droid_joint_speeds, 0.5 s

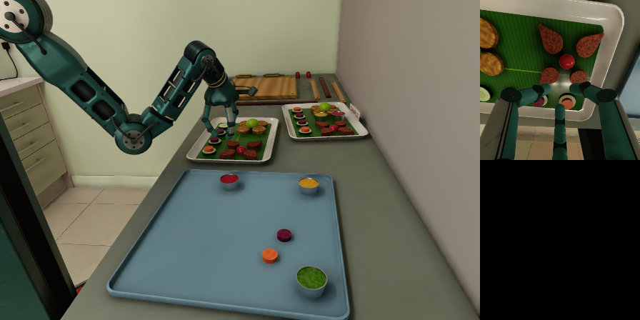R joints 2 24 115 25 -104 155, 504 30 66, 1 1 -100, -80 -60 -1, 37, tips 0 -27 152, 23 13 152, -23 13 152. Torso joints 585. Base. Camera 287 -838 427, 25 85 -46, 95 -32 -6

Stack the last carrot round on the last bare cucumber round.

[0.74, 0.09, -0.16, 0.39, -0.19, -0.45, 0.75, 0.000, 0.000, 0.000, 0.000, 0.000, 0.000, 0.000, 0.000, 0.000, 0.000, 0.000, 0.000, 0.000]
